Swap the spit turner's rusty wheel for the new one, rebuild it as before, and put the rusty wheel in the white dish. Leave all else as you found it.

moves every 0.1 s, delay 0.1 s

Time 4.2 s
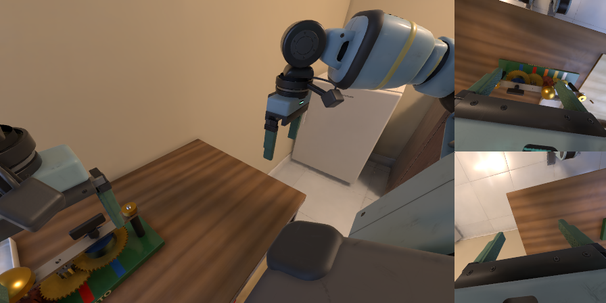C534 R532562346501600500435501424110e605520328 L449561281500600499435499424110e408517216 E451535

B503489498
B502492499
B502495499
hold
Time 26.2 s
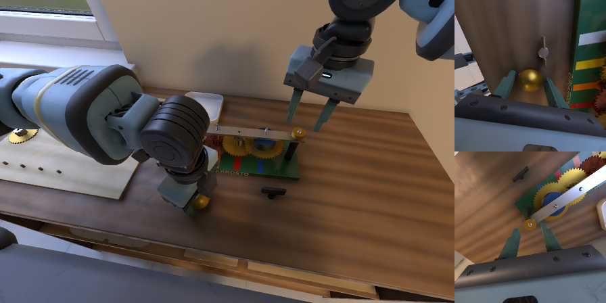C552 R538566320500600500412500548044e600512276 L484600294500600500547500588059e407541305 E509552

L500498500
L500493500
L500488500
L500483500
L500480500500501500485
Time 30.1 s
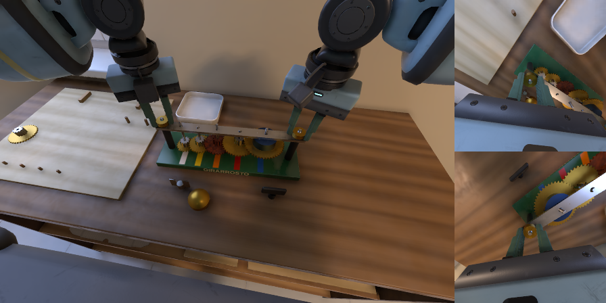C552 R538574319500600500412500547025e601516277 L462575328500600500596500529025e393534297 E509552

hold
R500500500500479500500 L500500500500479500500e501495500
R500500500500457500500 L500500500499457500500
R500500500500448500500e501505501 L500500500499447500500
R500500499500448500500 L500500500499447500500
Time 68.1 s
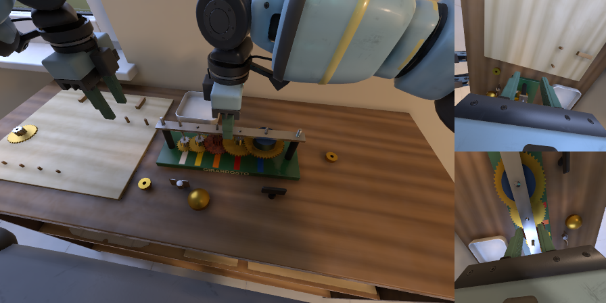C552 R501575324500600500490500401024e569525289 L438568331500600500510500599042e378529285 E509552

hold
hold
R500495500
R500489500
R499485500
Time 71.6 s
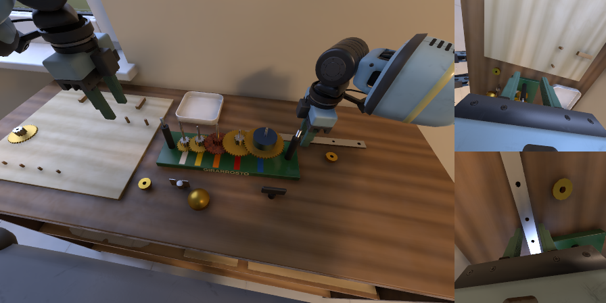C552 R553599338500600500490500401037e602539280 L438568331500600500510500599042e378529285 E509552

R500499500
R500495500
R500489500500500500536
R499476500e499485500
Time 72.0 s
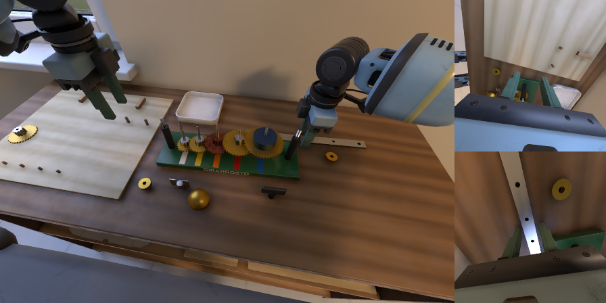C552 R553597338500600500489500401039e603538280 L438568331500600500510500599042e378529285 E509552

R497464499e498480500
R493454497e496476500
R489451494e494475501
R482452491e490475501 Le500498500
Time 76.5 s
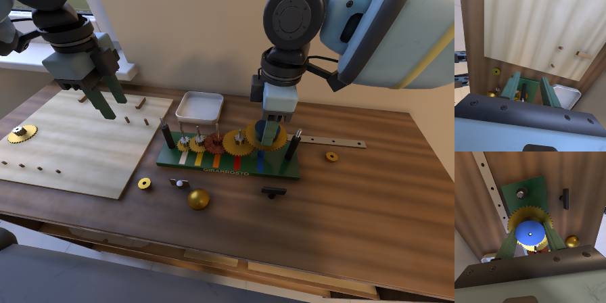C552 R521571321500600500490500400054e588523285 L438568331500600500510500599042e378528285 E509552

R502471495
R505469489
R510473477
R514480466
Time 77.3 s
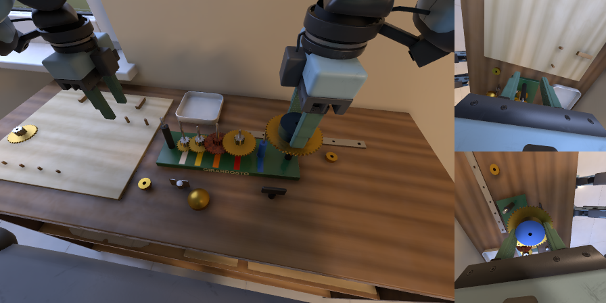C552 R530557300500600501490501400054e603515275 L438568331500600500510500599042e378528285 E509552

R515529463
R513536468
R510540474
R508543480e511520496
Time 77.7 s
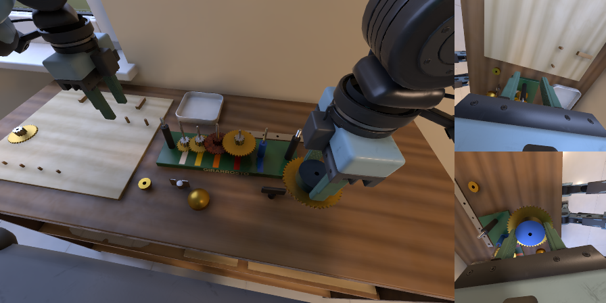C552 R536571285500600500490500400054e612522271 L438568331500600500510500599042e378528285 E509552

R506545485e508520498
R504544489
R503537494
R501528498
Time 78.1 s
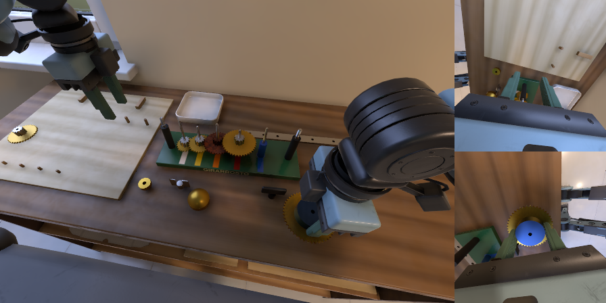C552 R539590279500600500490500400054e615532271 L438568331500600500510500599042e378528285 E509552

R500517499
R500509500
R500505500
R500504500
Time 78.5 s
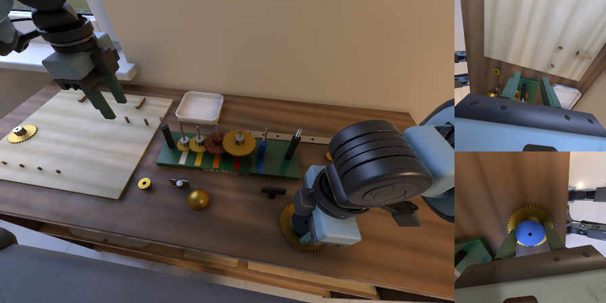C552 R539597279500600500490500400054e615535271 L438568331500600500510500599042e378528285 E509552

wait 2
R500501500
R500501500500500500513
R500500500
hold
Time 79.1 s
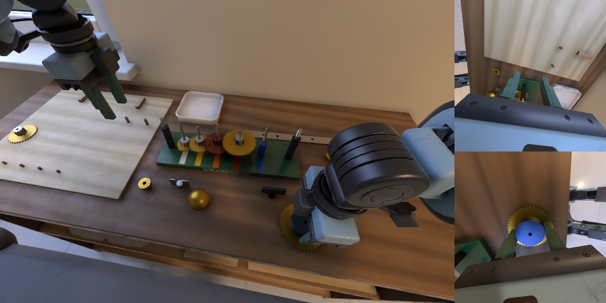C552 R539598279500600500490500400062e615535271 L438568331500600500510500599042e378528285 E509552

hold
hold
R500496500
R500491500
R500486500
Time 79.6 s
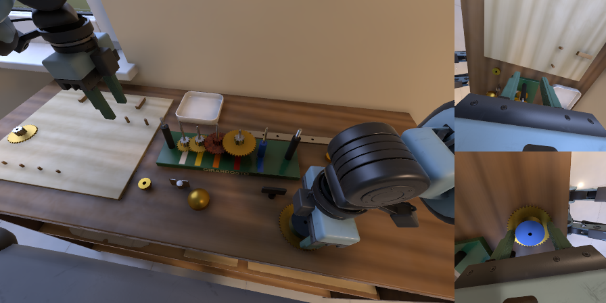C552 R539596279500600500490500401067e615534271 L438568331500600500510500599042e378528285 E509552

R500483501500500500476
R497475505e496482501
R492468510
R486466519 L500500500
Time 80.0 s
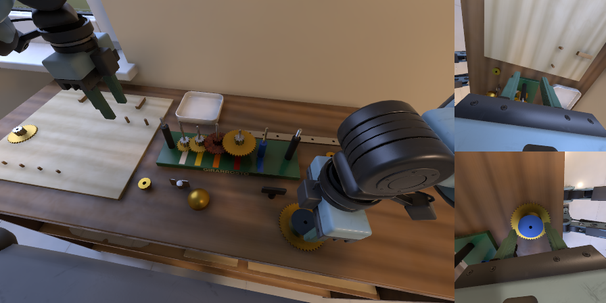C552 R538587281500600500490500401043e613528271 L438568331500600500510500599042e378528285 E509552

R481467527
R477471532
R475475535
R474479536
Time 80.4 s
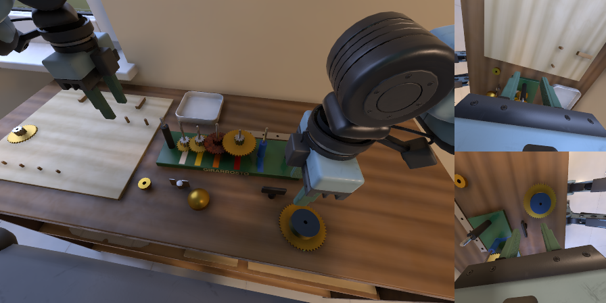C552 R529574293500600500490500400043e602522278 L438568331500600500510500599042e378528285 E509552

R474482537e467489515
R473485538
R472487539
R473492538
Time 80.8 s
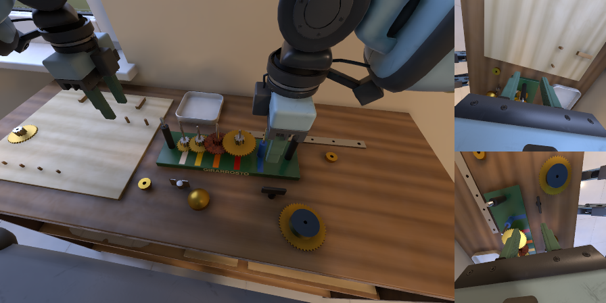C552 R518566309500600500490500401043e587519284 L438568331500600500510500599042e378528285 E509552

R475496535
R482502526
R489507517
R495508509
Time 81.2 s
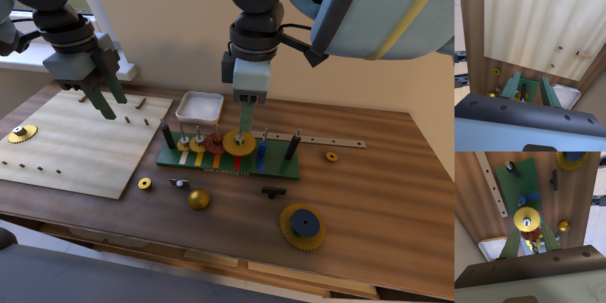C552 R508565321500600500490500400043e575520287 L438568331500600500510500599042e378528285 E509552

R498505503
hold
hold
hold
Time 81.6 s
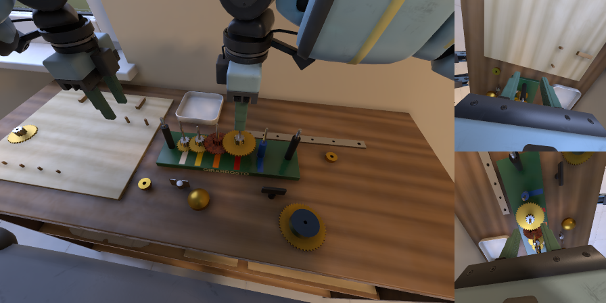C552 R507567323500600500490500400043e575521288 L438568331500600500510500599042e378528285 E509552

hold
hold
R500509500
R500519500e502506501
R500527500
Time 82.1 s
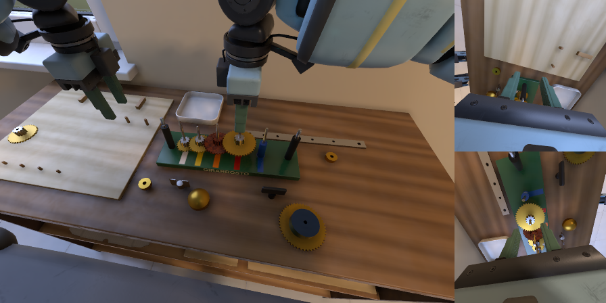C552 R507571323500600500490500401043e575522288 L438568331500600500510500599042e378528285 E509552

R500528500
R500526500
R500520500
R500513500
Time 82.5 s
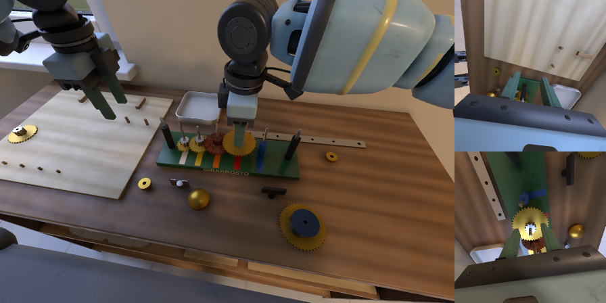C552 R507581323500600500490500401043e576528289 L438568331500600500510500599042e378528285 E509552

R500507500
hold
hold
R500499500500500500466
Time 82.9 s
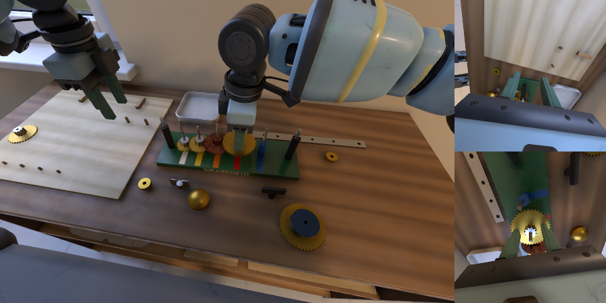C552 R507583323500600500490500401043e576529289 L438568331500600500510500599042e378528285 E509552

hold
R500500500
hold
hold
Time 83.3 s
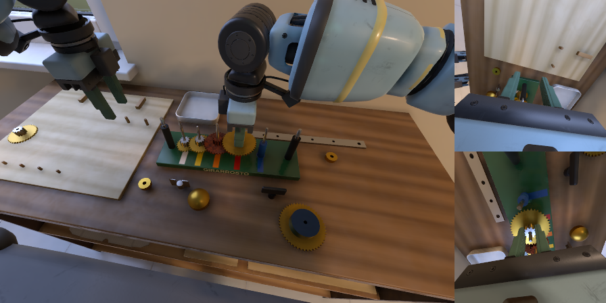C552 R507583323500600500490500401020e576529289 L438568331500600500510500599042e378528285 E509552

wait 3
R500493500
R500486500 L502500500
R500479500e498486498 L510499499
R500477500 L521498497
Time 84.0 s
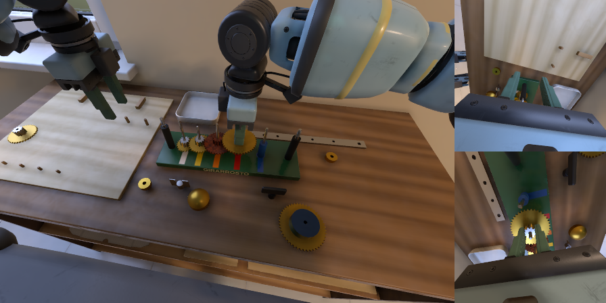C552 R507579323500600500490500401020e576526289 L439568331500600500510500599042e379528286 E509552

R500476500 L535497495
R501475500 L546497494
R507473500 L551497494
R514473498 L553497494e538491522
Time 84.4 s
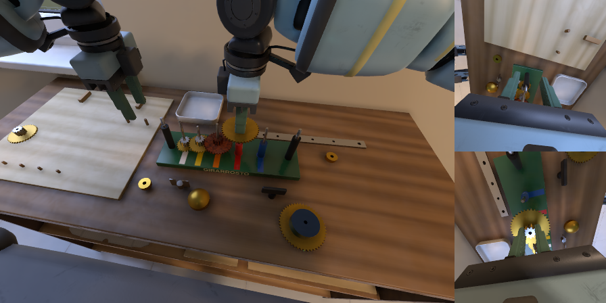C552 R507569323500600500490500400020e576520287 L455567329500600500510500599042e390526295 E509552

R527478497 L554497493e541489520
R539485496 L554498493
R544494495e537497487 L552500494
R541502495e534500487 L548501494
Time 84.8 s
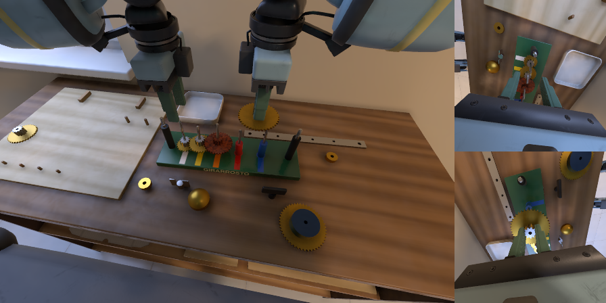C552 R520561322499600500490500400020e588518283 L478566327500600500510500599042e409522303 E509552

R530507497 L537503495
R519508498 L525504497
R508505499 L511504499
L503504499
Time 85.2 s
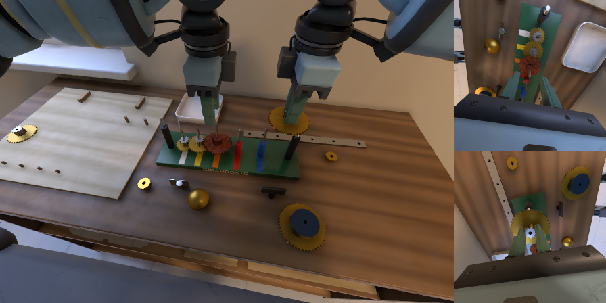C552 R532563320499600500490500400020e596520280 L493567325500600500510500599042e419522306 E509552

hold
hold
hold
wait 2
L500507500
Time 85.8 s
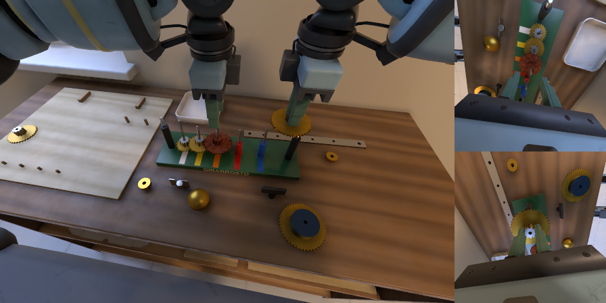C552 R532564320500600500490500400020e596520280 L493568325500600500510500599042e419523306 E509552

L500514500
L500521500
L500524500
L500526500e499509502
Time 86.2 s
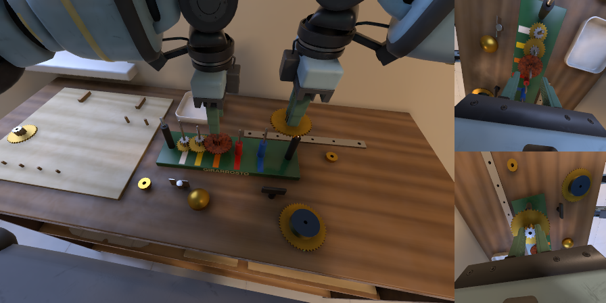C552 R532564320500600500490500400020e596520280 L493575325500600500510500599042e418527307 E509552

L500525500
L500520500
L500515500
L500509500
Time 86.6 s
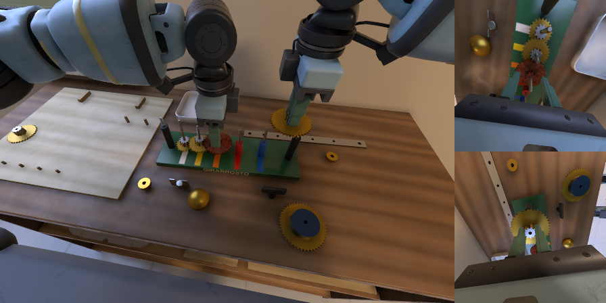C552 R532563320500600500490500400020e596520280 L493584325500600500510500599042e418531307 E509552

L500505500
L500502501
hold
L500500500
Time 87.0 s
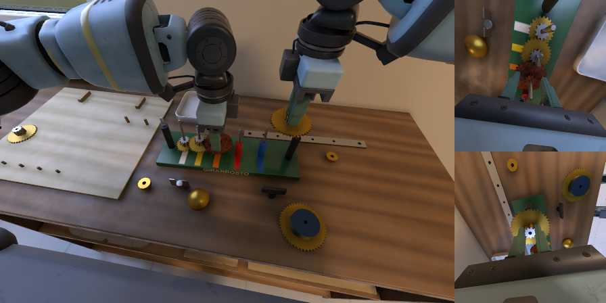C552 R532563320500600500490500400020e596520280 L493586325500600500510500599042e418531307 E509552

L500500500500500500467
hold
hold
hold
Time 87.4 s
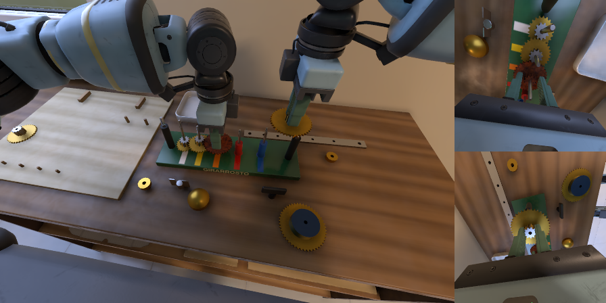C552 R532563320500600500490500400020e596520280 L493586325500600500510500599020e418532307 E509552

hold
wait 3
L500493499
L500485499
L500479500
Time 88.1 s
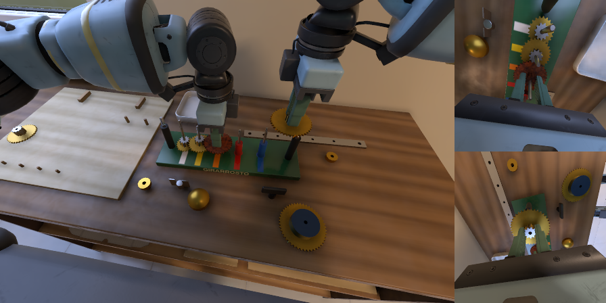C552 R532563320500600500490500400020e596520280 L493584325500600500510500599020e418530307 E509552

L500476500
L500476500
L500476500
L500476499e503486498
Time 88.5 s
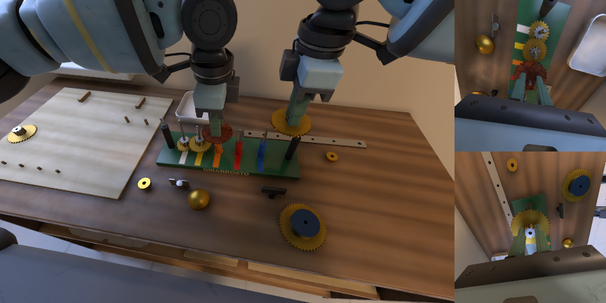C552 R532563320500600500490500400020e596520280 L493575325500600500510500599020e418526306 E509552

L499476501e501484497
L498480507
L495486515
L491498528
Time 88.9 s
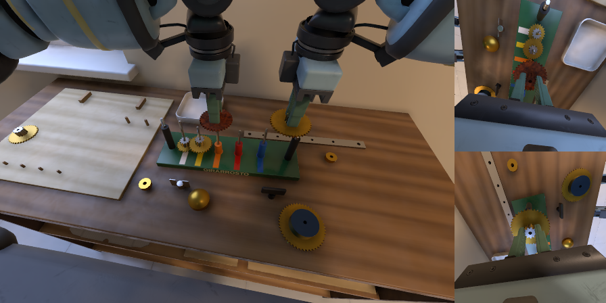C552 R532564321500600500490500400020e596520281 L492566328500600500510500599020e419522306 E509552

L487509540
L485518546
L485522547
L486526547e509513504
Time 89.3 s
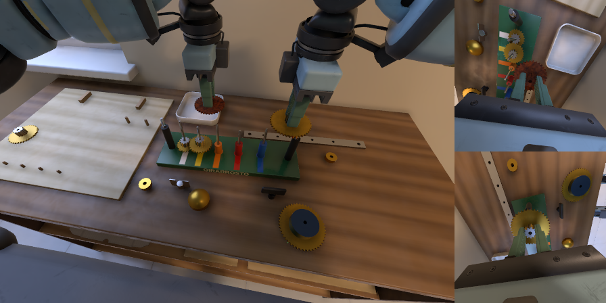C552 R532564320500600500490500401020e596520280 L486571344500600499510501599020e420527307 E509552

L486528546e512513504
L487529543e515514504
L488528539e516515503
L491524529e514512502
